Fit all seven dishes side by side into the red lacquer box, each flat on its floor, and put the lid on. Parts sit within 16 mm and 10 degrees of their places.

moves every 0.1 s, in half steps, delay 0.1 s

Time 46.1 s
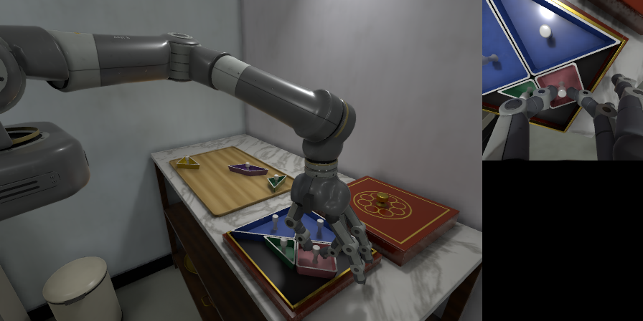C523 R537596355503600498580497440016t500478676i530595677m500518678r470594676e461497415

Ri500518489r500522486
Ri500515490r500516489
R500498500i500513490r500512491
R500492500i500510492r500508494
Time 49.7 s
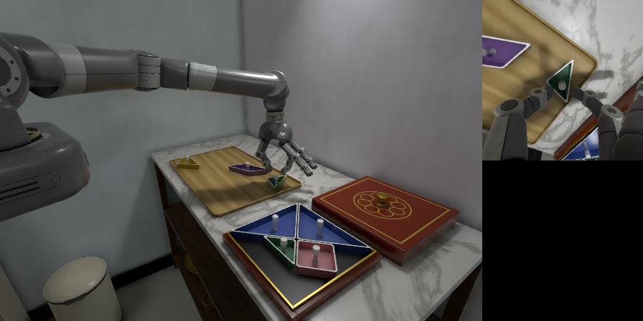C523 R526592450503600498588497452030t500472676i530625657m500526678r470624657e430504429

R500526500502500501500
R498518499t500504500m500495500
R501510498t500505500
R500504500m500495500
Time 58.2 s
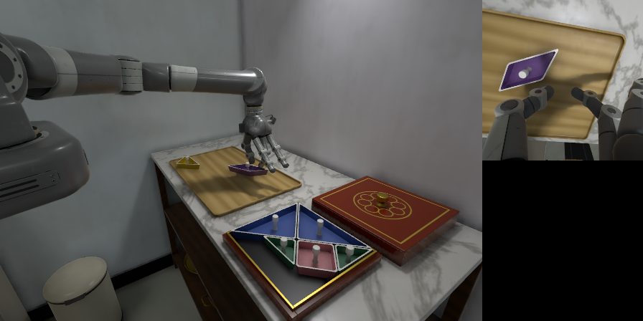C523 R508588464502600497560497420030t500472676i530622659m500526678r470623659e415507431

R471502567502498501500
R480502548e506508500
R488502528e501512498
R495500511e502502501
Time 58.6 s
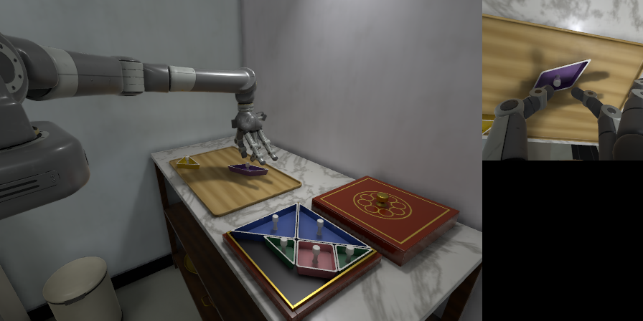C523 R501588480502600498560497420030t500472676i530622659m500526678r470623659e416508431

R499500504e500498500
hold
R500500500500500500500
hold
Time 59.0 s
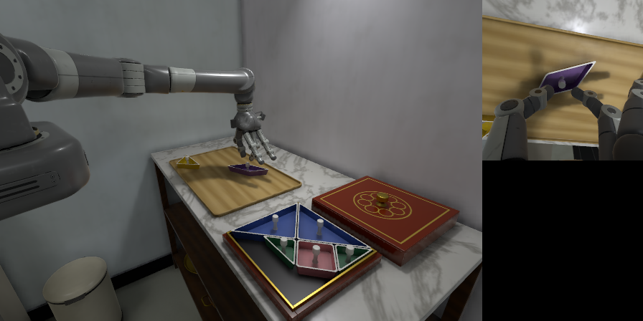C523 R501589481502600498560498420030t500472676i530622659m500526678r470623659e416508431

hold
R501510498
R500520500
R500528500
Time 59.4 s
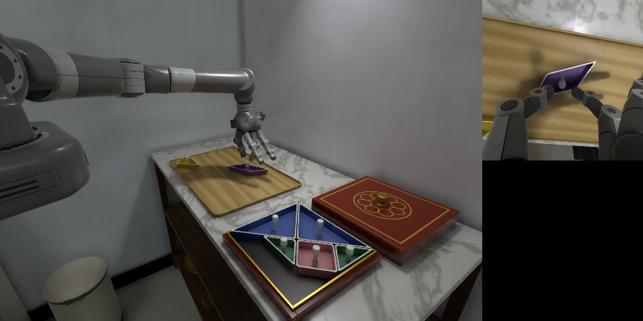C523 R501589481502600498560498420030t500472676i530622659m500526678r470623659e416509431

R500530500
R500524500
R500518500t500504500i500503497m500495500r500502498
R501510498t500505500m500494500
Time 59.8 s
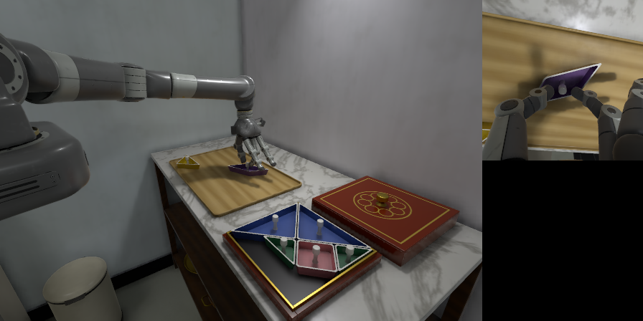C523 R501595481501600498560497420030t500472676i530622659m500526678r470623659e417512431

R501504498
Rt500505500i500503497m500494500
Rt500505500m500494500
Rt500505500m500494500
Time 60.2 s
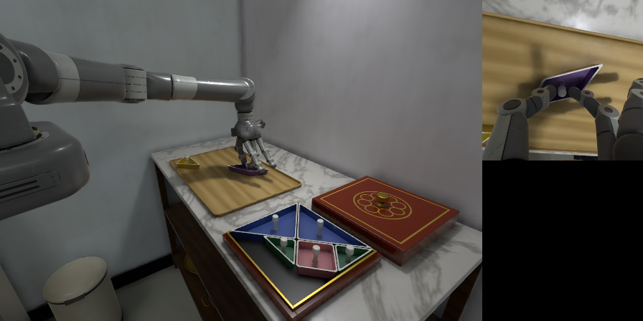C523 R501597481502600498560497420020t500477676i530621660m500520678r470622660e417512431

Rt500505500m500494499
Rt500501500m500498499
Rt500503499i500503497m500493497r500502498
Rt500507497i500499501m500487495r500498502
R500494500t500509496i500495504m500484493r500494505
R500484500i500493506m500485494r500492507
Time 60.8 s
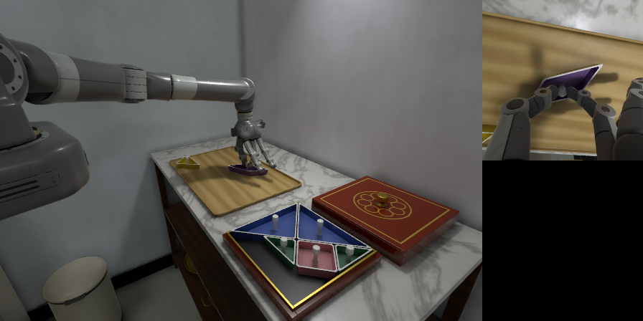C523 R501597481502600498560497420011t500481676i530620662m500515678r470621660e417512431

R501466498t500509496i500492506m500485494r500491506
R500450492i500493505r500493505e487480503
R500440479500502500500t500509497r500493505
R503442461500504500500i500499501r500492505
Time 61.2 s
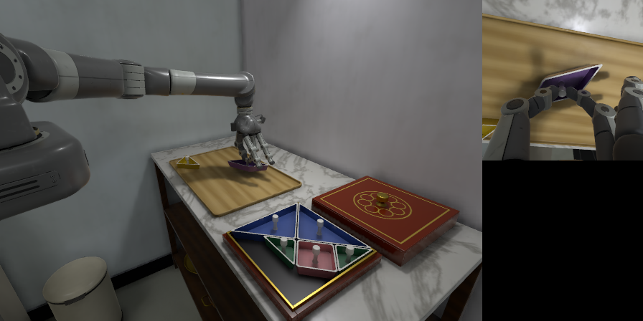C523 R501590481502600498560498420010t500481675i530610669m500515678r470611668e415509431

R503458437500506500500r500495503
R504476418498508501500i500501499r500499500
R504490405498510501500r500498501
R506496398498510499500e473492501
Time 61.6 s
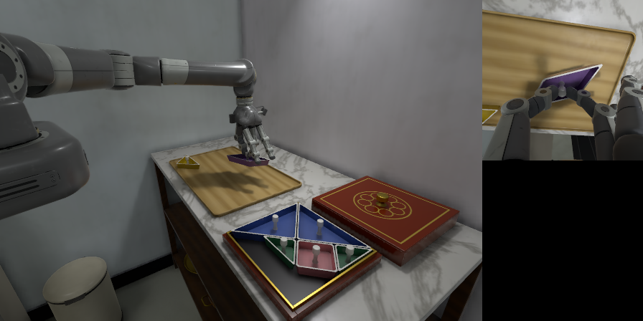C523 R501581467502600498557498418010t500481675i530608670m500515678r470604672e409502432

R505500393498510499500i500497502r500495502e477500500
R505500393498510501500
R506500396498510501500
R506500396498510499500r500495502
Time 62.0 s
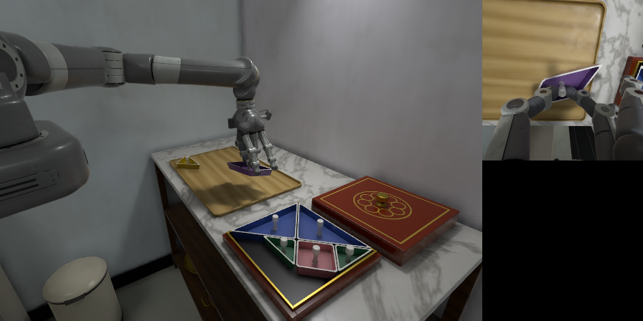C523 R502581444502600498550498413010t500481675i530606672m500515678r470600674e404500432

R506498396498510499500e508494500
R505498393498510501500e515496500
R504500395498510501500
R504500395498510499500
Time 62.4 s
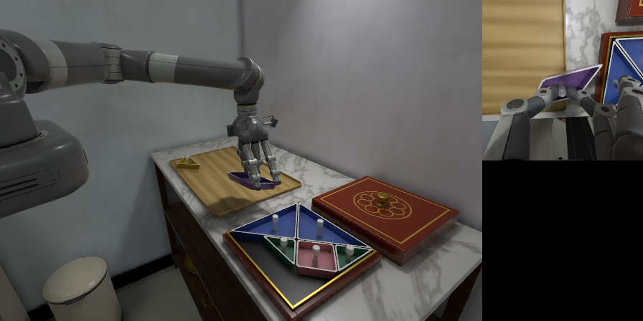C523 R503580421501600498543498410010t500481675i530604672m500515678r470596676e405498432

R506498398500510500500
R506498396499510502500e540492499
R506498396498510501500
R504500395498510499500
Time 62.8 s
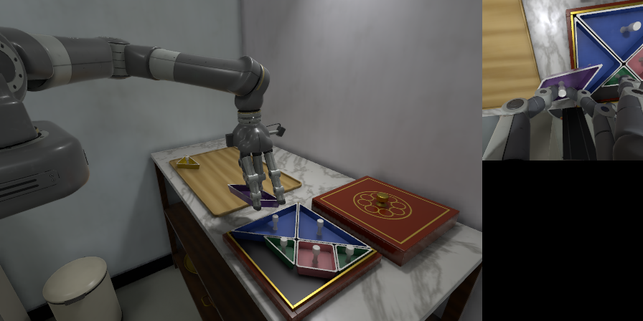C523 R504581397501600498536498407010t500481675i530604673m500515678r470595676e412495432

R504500397498510499500
R505500402498510499500
R505502414500510500500e555500490
R503508430500508500500
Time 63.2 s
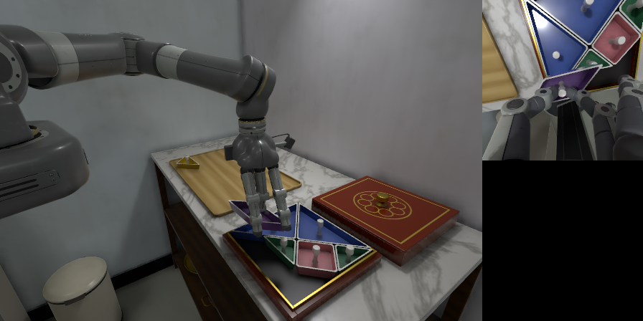C523 R505581374501600498529498404010t500481675i530604673m500515678r470595676e424493430

R501520452
R502530471498502499500
R501526488
R501516498
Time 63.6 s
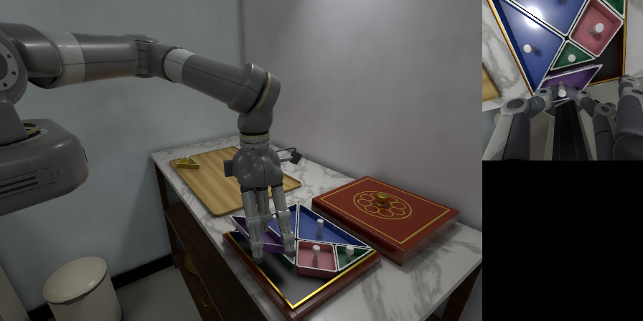C523 R505585363501600498525498403010t500481675i530604672m500515678r470595676e432496428

R498506499
hold
hold
hold
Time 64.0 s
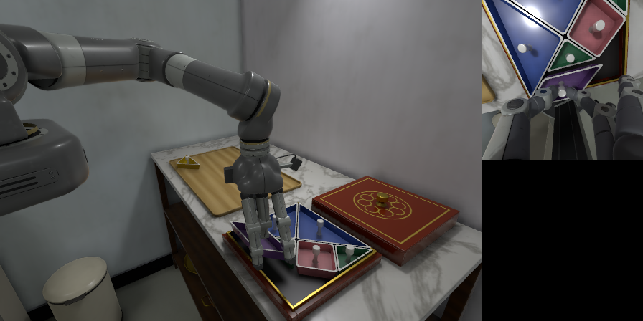C523 R505587362501600498525497403010t500481676i530604673m500515678r470595676e432497428

R502506501
R502516501498500501500
R500524500
R500528500
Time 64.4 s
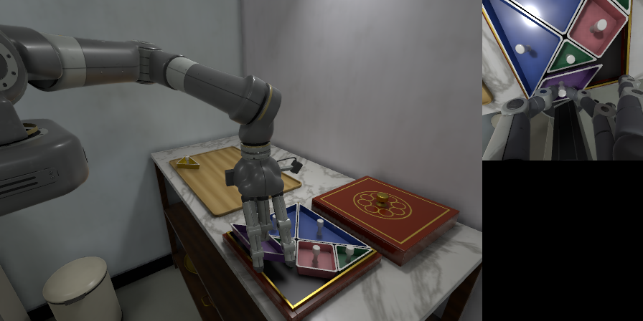C523 R505590363500600496525496403010t500481676i530604672m500515678r470595676e432499428

R500526500
R500522500t500507497i500501499m500489496
R501512498t500502499i500501500m500496499
R500504500t500499500m500501500
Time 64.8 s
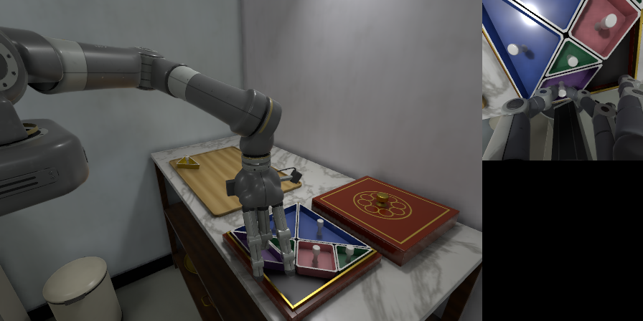C523 R505595363500600496525496403010t500481675i530604672m500515678r470595676e433503428

Rt500498500m500502500
Rt500497500i500499501m500503500
Rt500496500m500504500
Rt500491500i500509494m500509500r500514493
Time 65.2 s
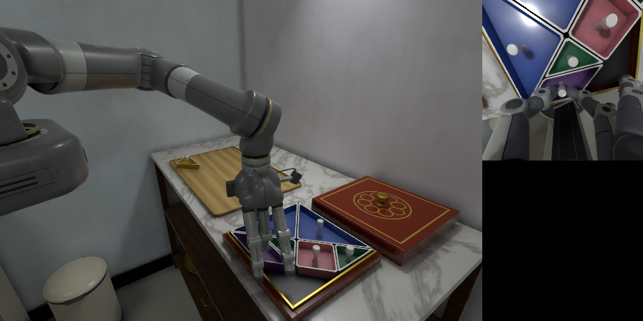C523 R505596363500600496525496403015t500479676i530605672m500518678r470595676e432503428

Rt500494500i500508494r500520489
Ri500515489r500522486
Rr500515489
Ri500509492r500511491
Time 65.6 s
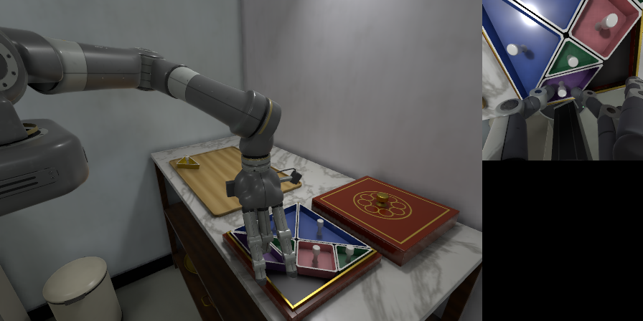C523 R505596363500600496525496403030t500472676i530616664m500526678r470615665e432503428

R501494498i500506495
R500484500
R499472504r500502498
R496464507i500504496e486476506
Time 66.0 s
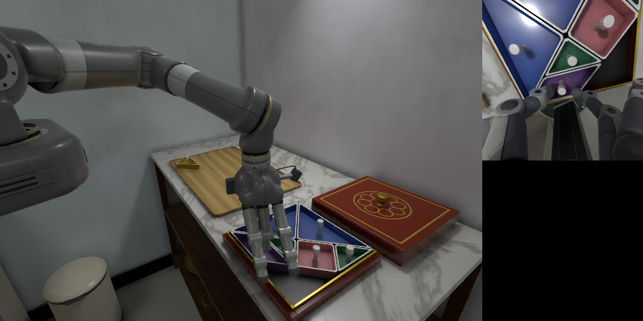C523 R505593363500600496525496403030t500472676i530622660m500526678r470623658e432502428

R488470521e475482508
R480482540e457490511
R471492560i500504496e436496513
R461498574e420504513
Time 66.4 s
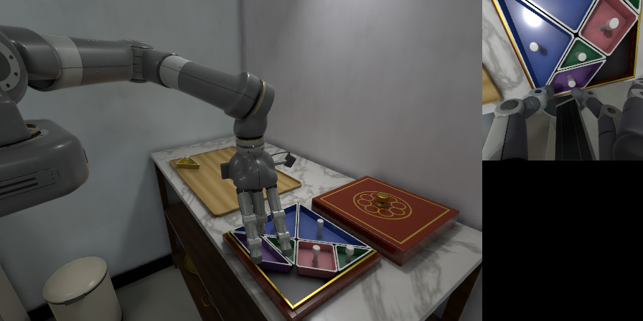C523 R502588369501600496525496403030t500472676i530621660m500526678r470624657e426498430

R455500585e410504510
R454500591e407506505
R453500593
R451502592502500501500
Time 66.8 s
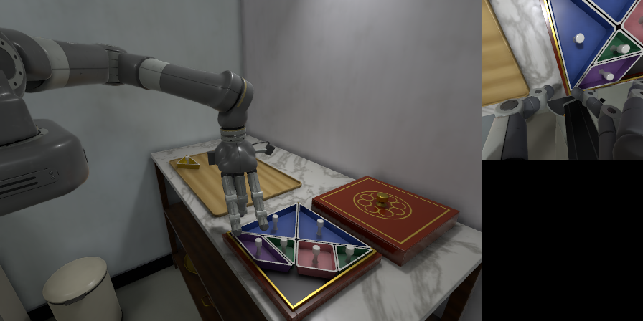C523 R492587389501600496525496403030t500472676i530622660m500526678r470624657e406499432

R452500590
R454500591e424510489
R453500593
R453500593
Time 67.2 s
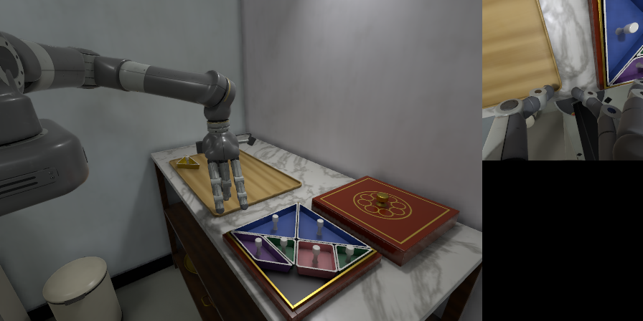C523 R481588409501600496525496403030t500472676i530622660m500526678r470624657e387501431

R453500593502502501500
R453500593e450512484
R452500590e459518484
R452500590
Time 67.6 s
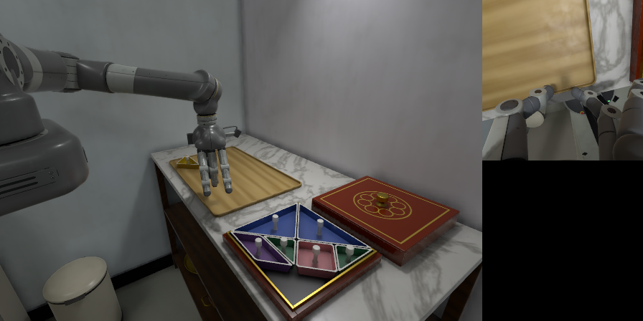C523 R471588430501600496524496403030t500472676i530622660m500526678r470624657e374502427

R453500593
R454500591
R454500591e480514490
R453500593
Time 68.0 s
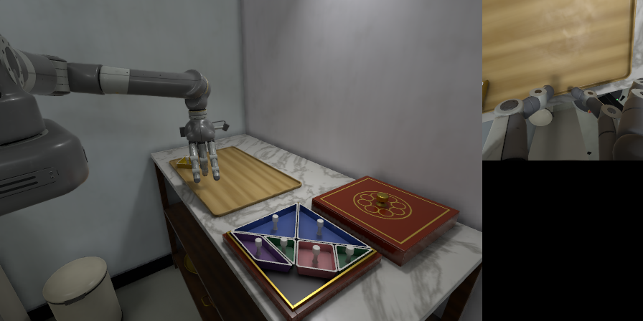C523 R460587451501600496524496403030t500472676i530622660m500526678r470624657e367504424

R451502592
R452502590
R454502591502502501500e506514502
R454500591e510518503
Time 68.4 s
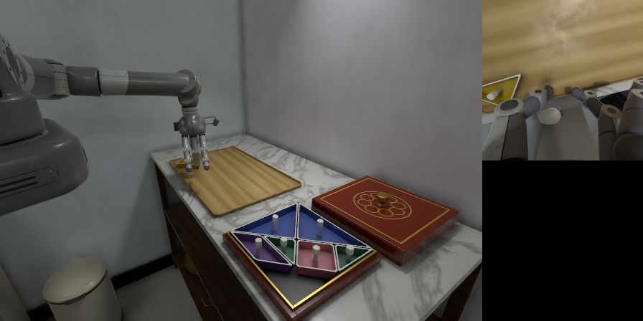C523 R449588472501600496523496403030t500472676i530622660m500526678r470624657e365507423

R453502593e513512504
R453502593e523510508
R455502587e526510509
R459502580e530510511
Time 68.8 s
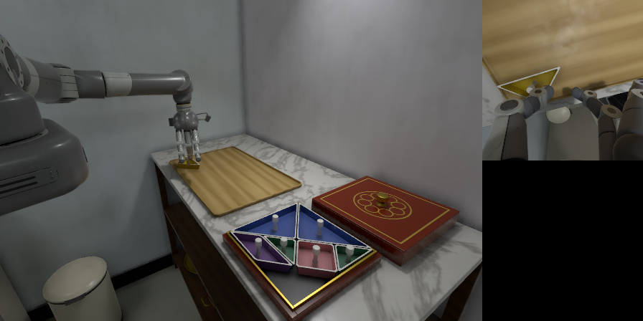C523 R439588493501600496523496403030t500472676i530622660m500526678r470624657e369510425

R467502566
R478502548
R488500528
R494498513
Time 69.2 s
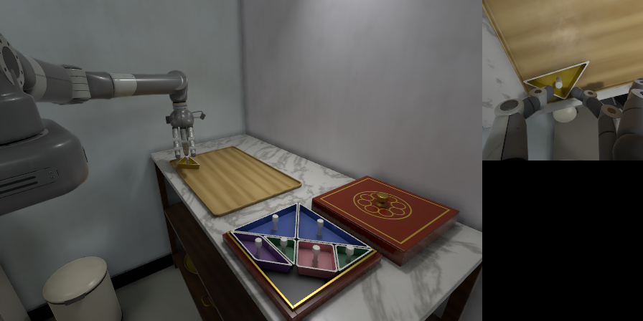C523 R432589506501600496523496403030t500472676i530622660m500526678r470624657e376511427

hold
R502500501
hold
hold
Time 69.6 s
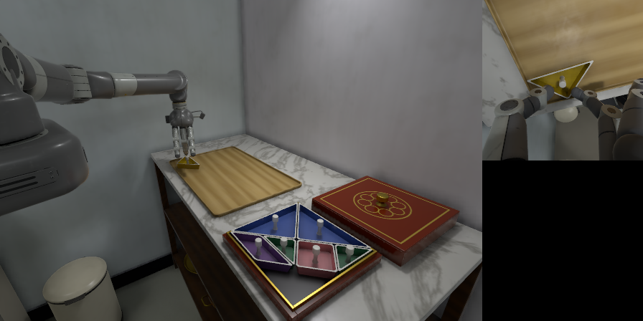C523 R432589507501600497523497403030t500472676i530622660m500526678r470624657e377511427

R501510498
R501520498
R502528499
R502530501
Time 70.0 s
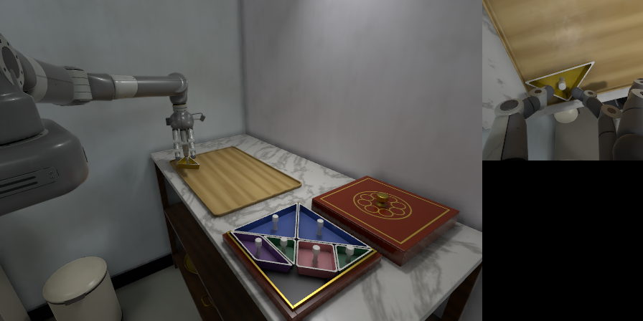C523 R432592507501600497523497403030t500472676i530622660m500526678r470624657e377512427

R500524500
R500516500t500504500i500503497m500495500
R498510499t500505500m500494500
R501506498
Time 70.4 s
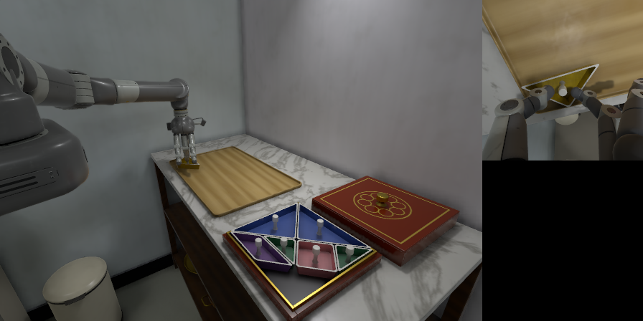C523 R432597507501600497523497403027t500474676i530621660m500524678r470624657e378515427

Rt500505500m500494499
R500500500t500505500m500494499
Rm500494500
Rt500504500m500495500
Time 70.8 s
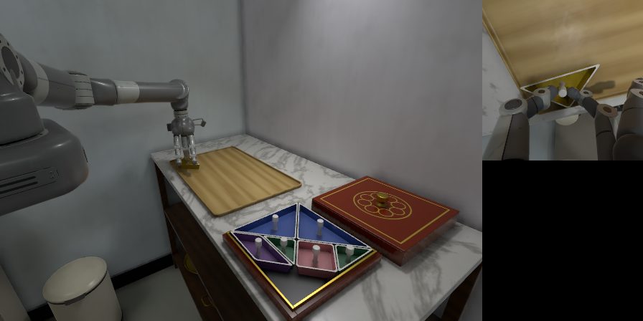C523 R432597507501600497523497403015t500479676i530621661m500517678r470624657e378515427

Rt500500501m500499500
Rt500503499i500503497m500495498r500499502
R500498500t500507497i500499500m500490495r500495505
R500494500t500510496i500495504m500486494r500493506
R500484500i500493505r500493506
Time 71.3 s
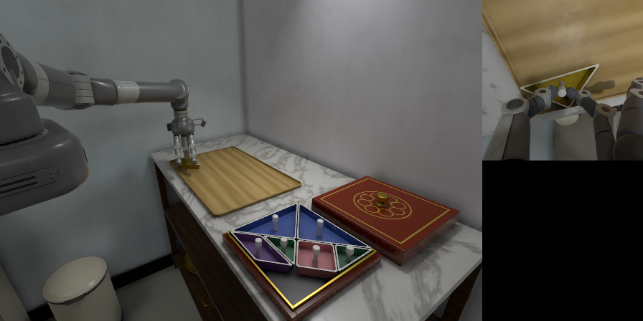C523 R432597507501600497523497403012t500480676i530619662m500515678r470623658e378515427

R501466498i500495504m500486495r500492506e494488500
R504448495t500509497i500497502r500492506e491478502
R511440482500498500500i500499500r500492506e480468497
R517442467500496500500i500499501r500492505e474468495
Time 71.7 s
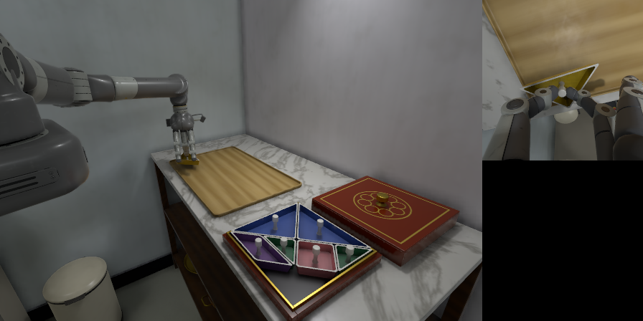C523 R432590506501600497523497403010t500481675i530609669m500515678r470614666e376512427

R527458447500494500500i500496502r500492505
R538476432498492499500i500494503
R545490419498488499500i500496502r500494504
R550496410498488499500i500495503r500495503e477488492
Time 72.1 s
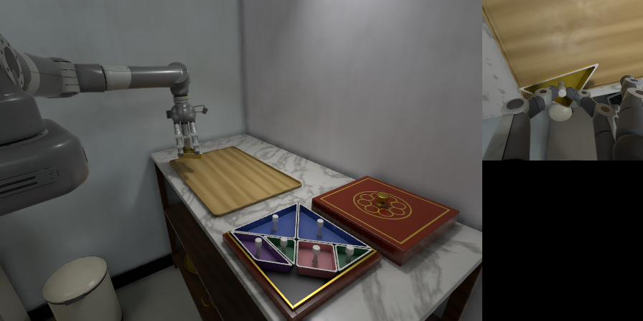C523 R438581495501600498527498404010t500481676i530605672m500515678r470605672e370505425

R551498406498488501500i500494503e485490494
R551500406498488501500i500495502r500499500
R551500408498488499500
R551500408498488499500i500497501r500499500
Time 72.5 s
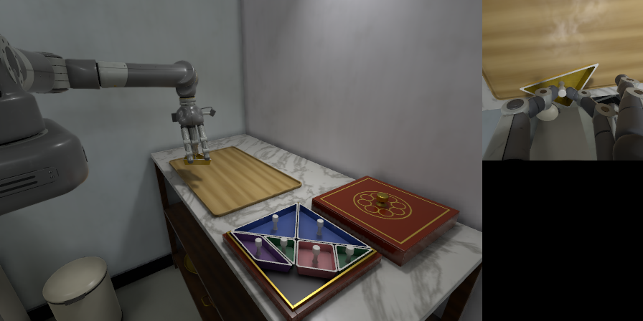C523 R449581475500600498536498407010t500481676i530599675m500515678r470600674e366502424

R551498408498488499500i500497501r500497501e509482505
R553498409498488499500e513488506
R551500408498488499500i500498501r500496501
R551500406498488499500
